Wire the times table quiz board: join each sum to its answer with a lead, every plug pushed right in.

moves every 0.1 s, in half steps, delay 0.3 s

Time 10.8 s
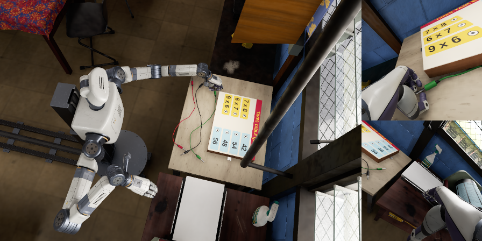C566 R463846315500600500597500477096t515488623i521606624m504606625r487607622l472604602e382834272 L569920493501599483400500494007t517468606i518438607m506456574r490460566l479461560e465890511

Lt500495500i500504500
hold
Li501505500
Li501504500
Li501504501
Lt500501501i500504501
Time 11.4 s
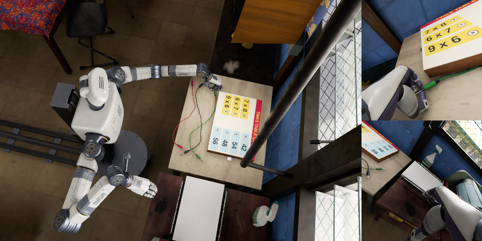C566 R463846315500600500597500477096t515488623i521606624m504606625r487607622l472604602e382834272 L569921493501599483400500494002t518465606i518440607m506457574r490460566l479461560e464891510

Lt500502500i499500500
Lt500499498i500502498m500500499r500500498l500500499
Lt501495497i501504497m500500497r500500497l501500497
Lt501494497i501505497
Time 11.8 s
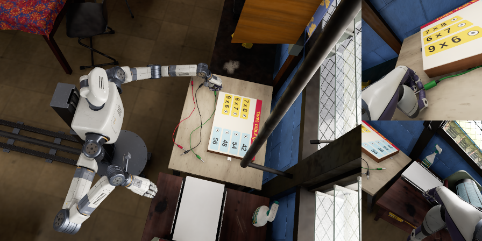C566 R463846315500600500597500477096t515488623i521606624m504606625r487607622l472604602e382834272 L569921493501599483400500494000t518464606i519444608m506457574r490460566l479461560e465891510

L498502500t501494498i501506498m500500497r500500497l501499497
L496498499m500500497r500500497l501500497
L492494501500502500500m500500497r500500497l500500498
L482490499500504500500m500500497r500500497l500500498
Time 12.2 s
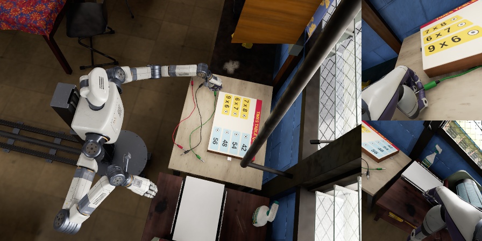C566 R463846315500600500597500477096t515488623i521606624m504606625r487607622l472604602e382834272 L569921493501599483400500494000t518463605i519446606m506456572r490460564l479461557e464891510

L470490497500506500500t500497499i500503499m500500497r500500497l500500498
L457492493498508500500t500498499i500502499m500500497l500499498
L451498492498508500500r500499499
L452500494500508500500m500499498
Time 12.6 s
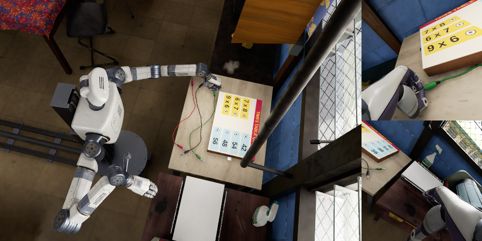C566 R463846315500600500597500477096t515488623i521606624m504606625r487607622l472604602e382834272 L567920493501599483400500495000t518463605i519446607m506456568r490460560l479461554e463891512

L461504493500508500500m500499499r499498500l500499500
L474504498
L486506498
hold
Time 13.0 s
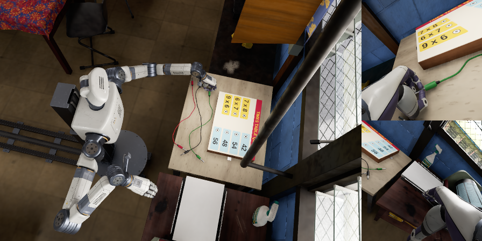C566 R463846315500600500597500477096t515488623i521606624m504606625r487607622l472604602e382834272 L558919492500598483400500500000t518463605i519446608m506456565r490460558l479460553e456893516

hold
hold
Lt500498499i500502499
Lt500499500i500501500
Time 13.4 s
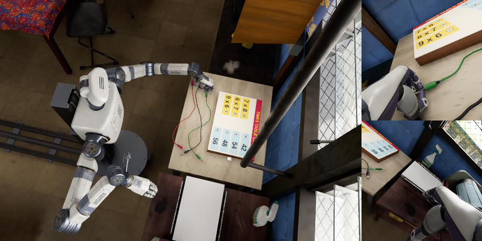C566 R463846315500600500597500477096t515488623i521606624m504606625r487607622l472604602e382834272 L555920491500598483400500502000t518463605i519446608m506455564r490458558l478459553e453894518

Lt500502500i500498500
Lt500504501i500496500
Lt500506500i499493499m500500502r500500501l500500501
Lt500504500i499494500m500501505r500501504
Lt500501500m500500506r500501505l500501502
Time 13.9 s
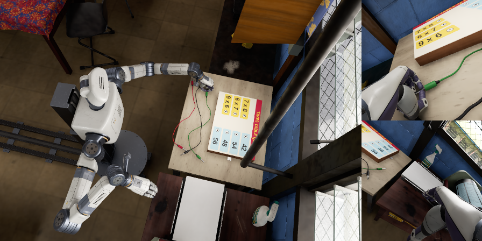C566 R463846315500600500597500477096t515488623i521606624m504606625r487607622l472604602e382834272 L555920491500598482400500502000t518464606i519445608m506455564r490458558l478459553e453894518

Lm500500506r500501505l501502503
L500498500m500500505r500501503l501502503
L500492500r500500502l501501503
L498480498r500500502
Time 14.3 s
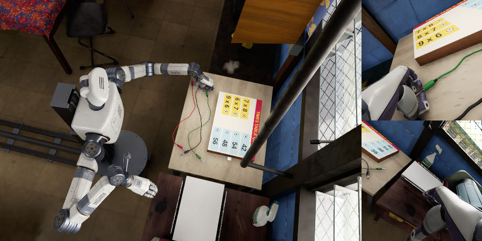C566 R463846315500600500597500477096t515488623i521606624m504606625r487607622l472604602e382834272 L555920491500598482400500502007t518469606i518438608m506456569r490459562l478459554e453894518

L498464489l500500502
L496452477500496500500
L493446456498492500500
L490448438498488500500l500500501
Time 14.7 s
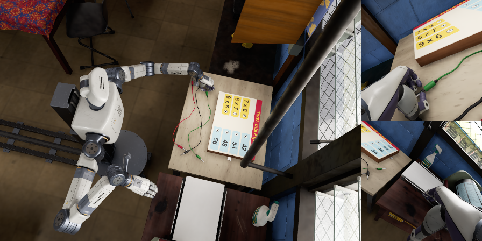C566 R463846315500600500597500477096t515488623i521606624m504606625r487607622l472604602e382834272 L555919491500598482400500502006t518468606i518438608m506456574r490460565l479461558e453894518

L485458416496486499500
L484470402496482499500
L482484392496480499500
L482492390496480499500
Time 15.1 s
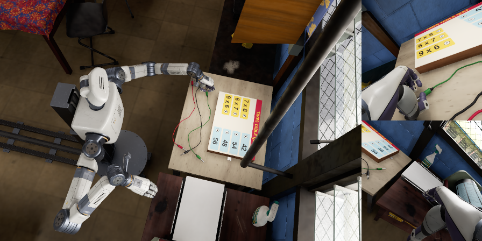C566 R463846315500600500597500477096t515488623i521606624m504606625r487607622l472604602e382834272 L553909483501598482400501498006t518468606i518438608m506456574r490460566l478461559e456893517

L480494387494480499500
L479496385494478499500
L481496385494478497500
L481496385496478497500
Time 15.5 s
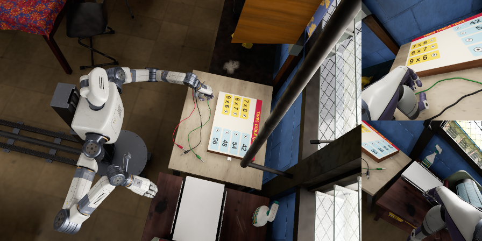C566 R463846315500600500597500477096t515488623i521606624m504606625r487607622l472604602e382834272 L550904463504598479401501485006t518468606i518438608m506456574r490460566l478461559e460897507

L480496389496478499500
L480494387496478499500
L480496387496480499500e524498415
L481494385496480497500e535480435
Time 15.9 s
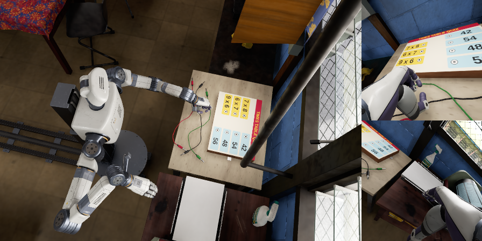C566 R463846315500600500597500477096t515488623i521606624m504606625r487607622l472604602e382834272 L546903440509597477405502470006t518468606i518438608m506456574r490460566l478461559e465902491

L480496387494478497500e540470442
L482496390494478499500e529476426
L480500391494480499500e513484407
L481504395496482499500e502488405
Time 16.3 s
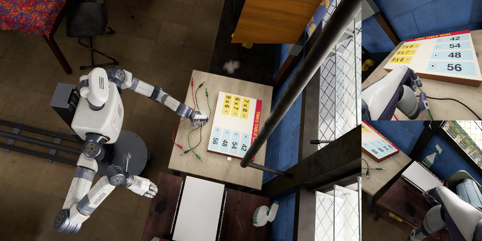C566 R463846315500600500597500477096t515488623i521606624m504606625r487607622l472604602e382834272 L543902420513596476409501457006t518468606i518438608m506456574r490460566l478461559e470901474

L481512408496482499500e503484423
L485522422496484499500e510478449
L488534439496488497500e515478472
L488542447498490500500e513480480
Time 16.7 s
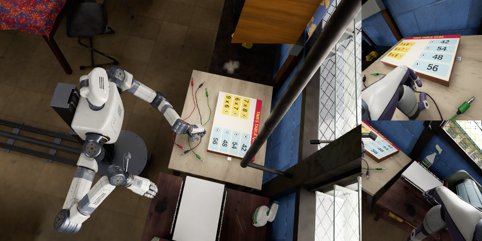C566 R463846315500600500597500477096t515488623i521606624m504606625r487607622l472604602e382834272 L539902395518595475418501443006t518468606i518438608m506456574r490460566l478461559e474897457

L489544458498492500500e509484483
L490540464498492500500e507486485
L492532472498494500500e504490487
L495520481e504494490
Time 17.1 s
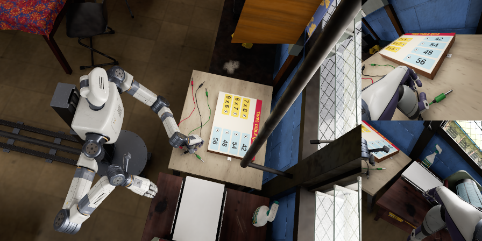C566 R463846315500600500597500477096t515488623i521606624m504606625r487607622l472604602e382834272 L536908382522594475424500436006t518468606i518438608m506456574r490460566l478461559e476893449

L497510491e501498496
Le500498500
hold
hold
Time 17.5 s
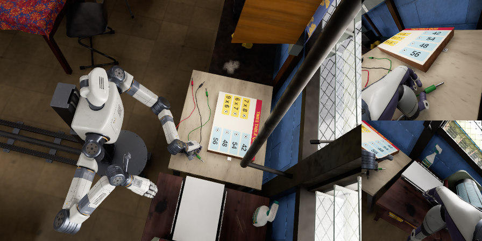C566 R463847315500600500597500477096t515488623i521606624m504606625r487607622l472604602e382834272 L534915376523594475426500432006t518468606i518438608m506456574r490460566l478461559e477891446

L502504502500498500500
L501510504500494500500e505496505
L501516506500494500500e509494508
L503518507500494500500e509494510
